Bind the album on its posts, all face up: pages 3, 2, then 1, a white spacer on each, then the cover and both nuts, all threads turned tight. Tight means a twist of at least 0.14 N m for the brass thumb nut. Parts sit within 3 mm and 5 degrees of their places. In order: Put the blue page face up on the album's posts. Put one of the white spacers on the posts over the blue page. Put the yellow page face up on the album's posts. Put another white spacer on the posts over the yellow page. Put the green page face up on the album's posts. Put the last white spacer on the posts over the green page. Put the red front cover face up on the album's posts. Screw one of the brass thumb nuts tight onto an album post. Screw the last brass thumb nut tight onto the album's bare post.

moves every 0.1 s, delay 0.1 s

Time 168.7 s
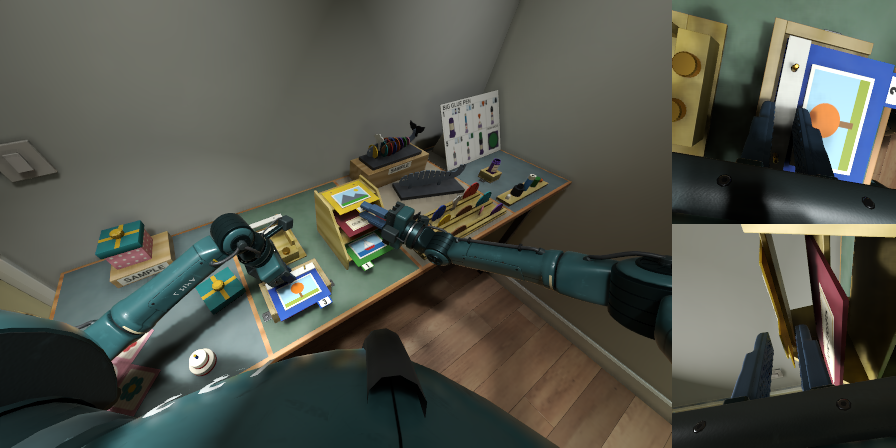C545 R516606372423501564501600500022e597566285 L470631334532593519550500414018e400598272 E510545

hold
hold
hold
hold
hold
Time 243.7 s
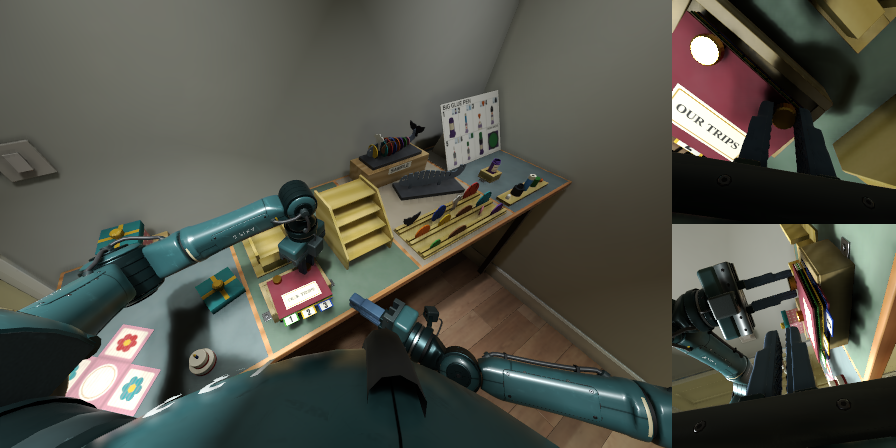C545 R507619313423511563506599490006e613583252 L480628338498600500561501579021e414581304 E510545

L500500500500556499500
L500499501500556500500
L501499501500556500500
L501499500499556500500
L501499500499556499500
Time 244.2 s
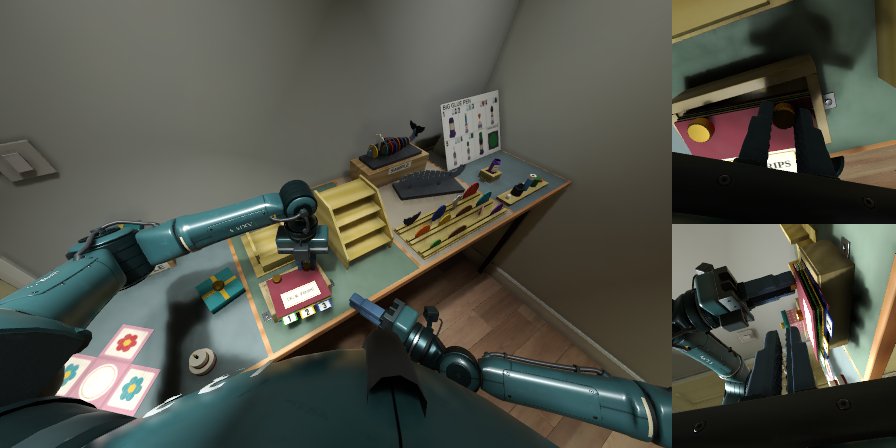C545 R507619313423511563506599490006e613583252 L480628338498600500600502490021e412575307 E510545

L501499500500556499500
L500500501500556499500
L501499500500556500500
L501499501500556500500
L501499500499556499500
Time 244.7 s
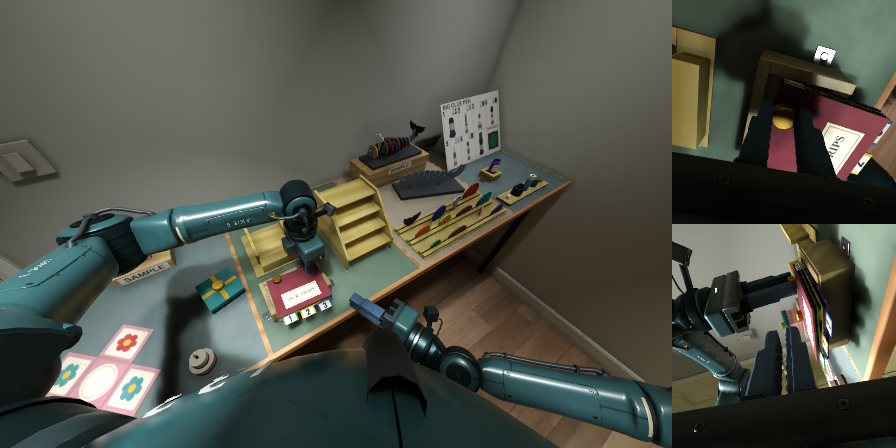C545 R507619313423511563506599490006e613583252 L480628338498600500545501411021e411570309 E510545

L501499501499556499500
L501499501500556499500
L501500501500556499500
L501500501500556499500
L501499501500555499500
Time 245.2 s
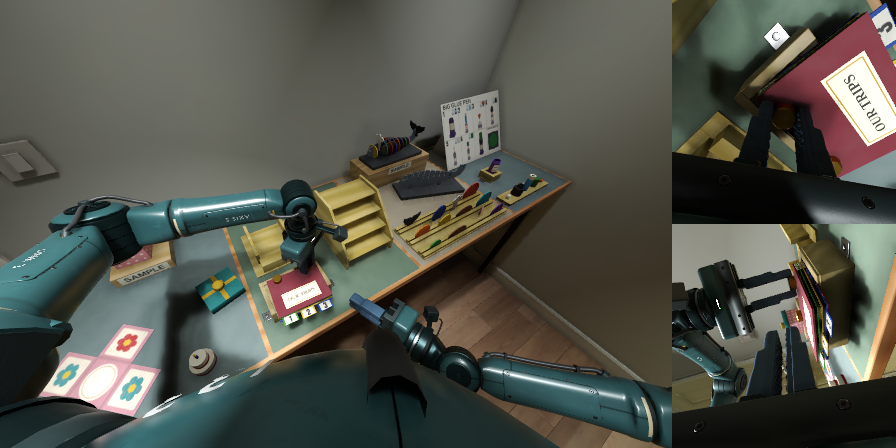C545 R507619313423511563506599490006e613583252 L480628338499600499448498414021e411565311 E510545

L501499501500556499500
L501499501501556499500
L501499501501556499500
L502499501500556500500
L502499501500556500500
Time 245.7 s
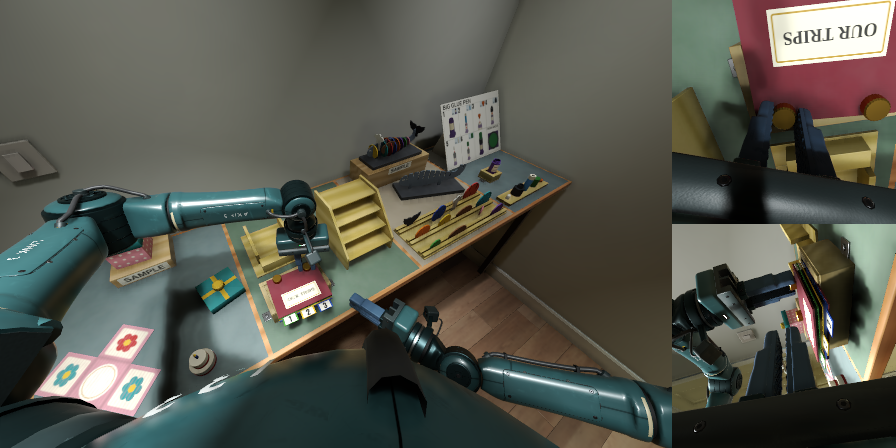C545 R507619313423511563506599490006e613583252 L480628337499600499400499497021e410562312 E510545

L502499501500556499500
L502499501500555499500
L502499501500547499500
L502499501500536499500
L501499501501521499500
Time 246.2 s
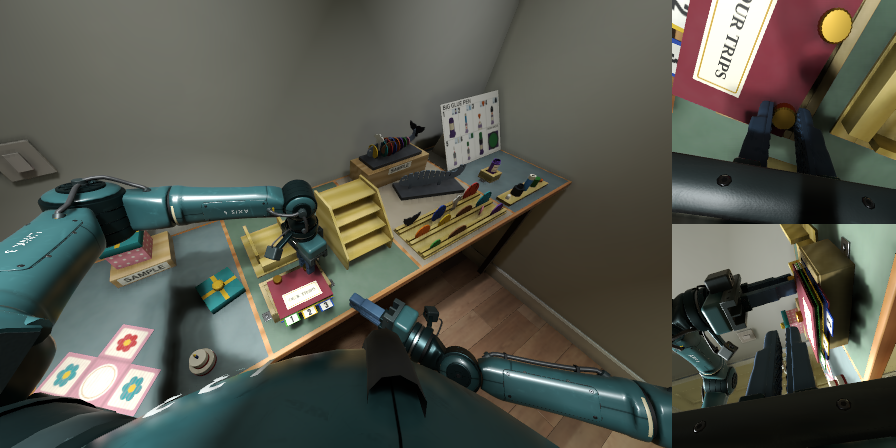C545 R507619313423511563506599490006e613583252 L480628337498600499440500580021e411558314 E510545

hold
hold
hold
L501499501500486500507
L501499501501472500500
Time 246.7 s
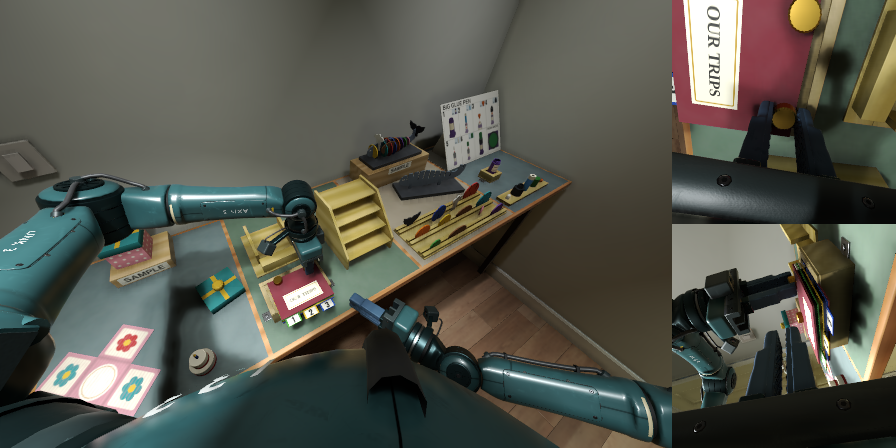C545 R507619313423511563506599490006e613583252 L480628337498600499456500590021e411558314 E510545

L500501500500458500500
L500501500500449500500
L500500500500444500500
L500500500501444500500
L499500500500444500500
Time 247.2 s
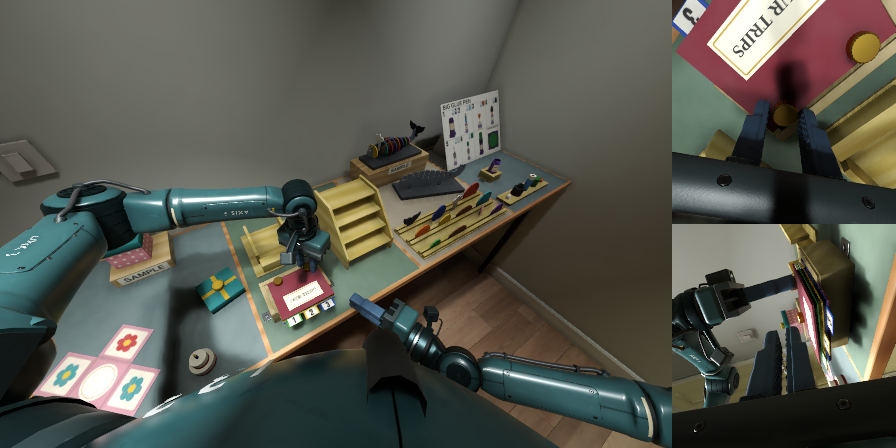C545 R507619313423511563506599490006e613583252 L480627338499600499407499536028e411560313 E510545

L499500500500444500500
L500500500500444500500
L500501500500444501500
L500500500500444501500
L500500500501444500500
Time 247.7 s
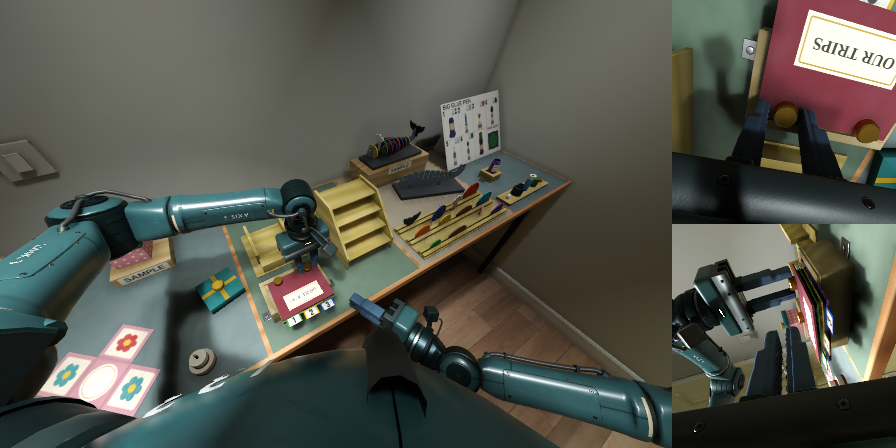C545 R507619313423511563506599490006e613583252 L480628338499600499420499440028e411564311 E510545

L500500500501444500500
L500500500500444500500
L500500500500444500500
L499501500500444500500
L500500500501444500500
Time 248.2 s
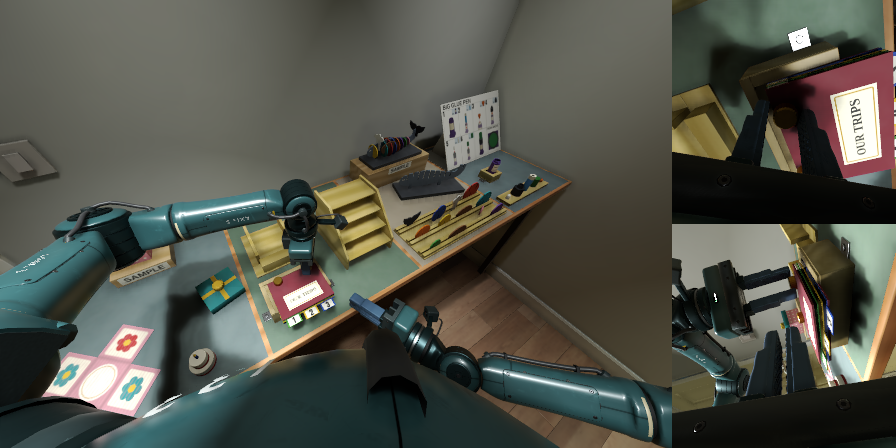C545 R507619313423511563506599490006e613583252 L480628338499600499508500400028e411569310 E510545

L500500500500444501500
L500500500500444501500
L500500500500444500500
L500500499501444500500
L500500500501444500500
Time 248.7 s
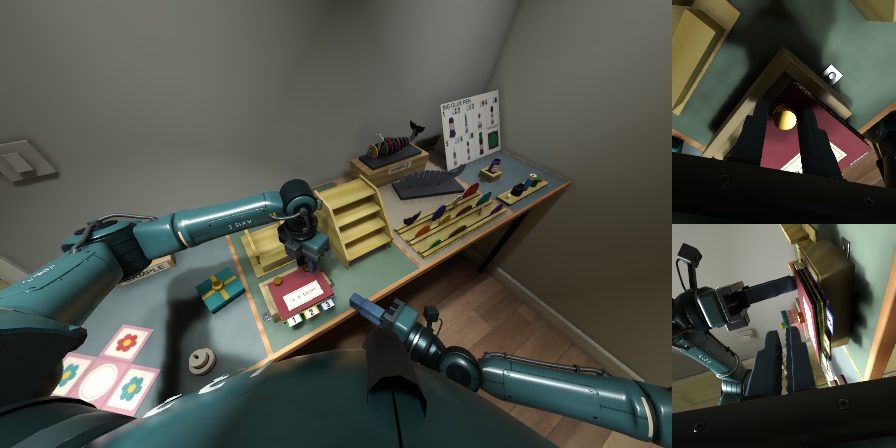C545 R507619313423511563506599490006e613583252 L480628338499600499588501453028e412573308 E510545

L500501500500444500500
L500500500500444500500
L499500500500444501500
L500500500500444501500
L500500500500444501500
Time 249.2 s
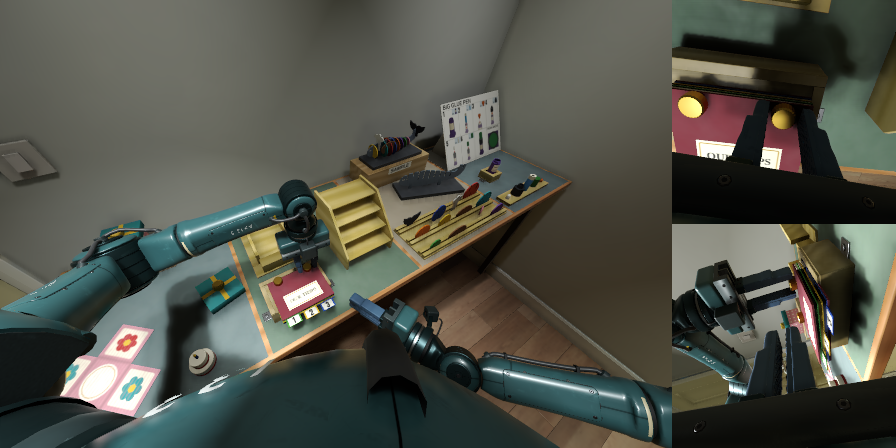C545 R507619313423511563506599490006e613583252 L480627338499600500587501550028e413579305 E510545

L500500500501445500500
L500501500501444500500
L500501500500446500500
L500500500500453500500
L500500500500464501500
